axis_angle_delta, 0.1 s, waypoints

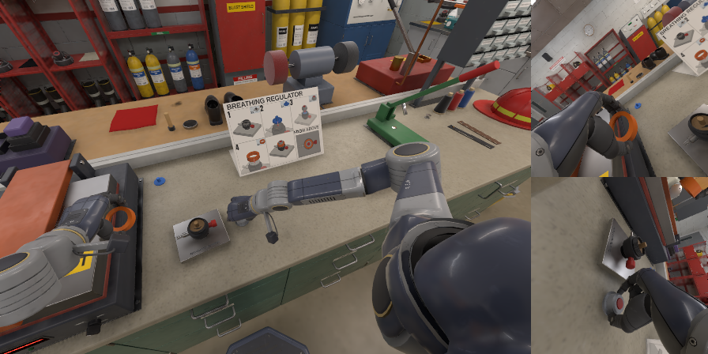R 494 -96 27, 37 -10 -92, 27 96 1, 24, tips 14 20 125, 15 72 126, 6 45 62, -10 42 56, -22 41 51. L 483 196 222, 40 -7 -91, -91 10 -41, 53, tips 15 -11 124, 24 -79 126, 6 -79 126, -10 -43 56, -22 -42 51. Base. Head -22 47. Camera 107 -29 653, 63 -26 -73, -38 -93 0

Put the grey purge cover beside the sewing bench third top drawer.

right position: 0.0 0.0 2.0; rotation: 0.10 0.92 0.38 0.1; gripper: 3.0; thumb: 0.0 -0.5 0.0; index: 0.0 0.5 0.0; middle: 0.0 -0.1 0.3; ring: 0.0 -0.1 0.2; little: 0.1 -0.1 0.1
left position: 0.0 0.0 -0.1; rotation: -0.25 -0.45 0.86 0.4; gripper: 3.9; thumb: 0.1 -2.0 -0.3; index: -0.1 1.0 -0.1; middle: -0.1 1.2 -0.2; ring: 0.0 0.1 0.0; little: 0.0 0.0 0.0
base: 0.1 0.0 0.0
head: 0.5 -0.3
